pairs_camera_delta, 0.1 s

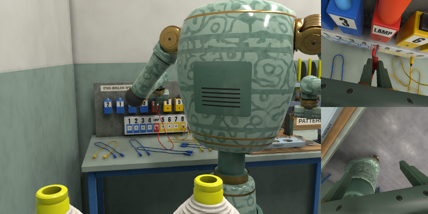R 638 117 1287, 1 99 17, 89 6 -45, 110. L -17 11 1681, -6 78 62, 99 -3 14, 11. Base. Camera 470, -1 -99 -17

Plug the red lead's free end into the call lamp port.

L: position x=+0 y=+0 z=+5 grip=-11 | base forward=+0 left=+0 turn_left=+0.0
